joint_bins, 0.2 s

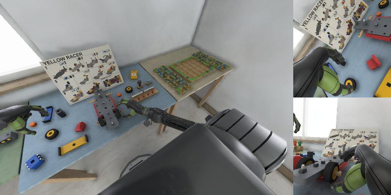R joints -6 35 -29 111 -31 2 90, 431 -76 61, 44 73 -52, 75 3 66, 66, tips 15 6 125, 23 87 125, 6 87 126, -10 40 66, -21 39 59. L joints 121 65 -129 113 85 -40 21, 484 264 181, 1 0 -100, -88 48 -1, 66, tips 15 -6 125, 24 -87 125, 7 -87 125, -10 -41 66, -21 -39 59. Torso joints 362. Base. Camera 85 -39 584, 53 -33 -78, -53 -85 0

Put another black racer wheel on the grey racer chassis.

173 172 86 138 145 90 135 180 128 128 128 128 129 128 128 129 128 128 128 128 128 128 128 128 128 128 128 128 128 128 174 128 128 128 128 128 128 128 128 128 128 128 128 128 128 128 128 128 128 128
